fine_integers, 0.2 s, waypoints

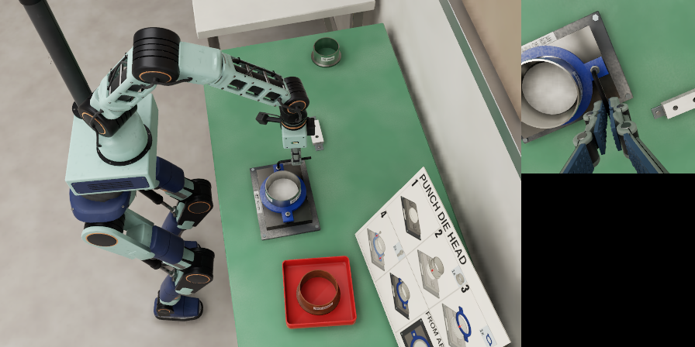R 484 -43 90, 1 5 -100, 5 100 5, 6. Base. Camera 445 -937 1446, -4 53 -85, 100 -6 -8
48420,-4289,9030,739,31307,829,644,0,0,0

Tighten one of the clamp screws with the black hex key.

47887,-6694,9030,3007,31155,407,0,-21,-18,-4
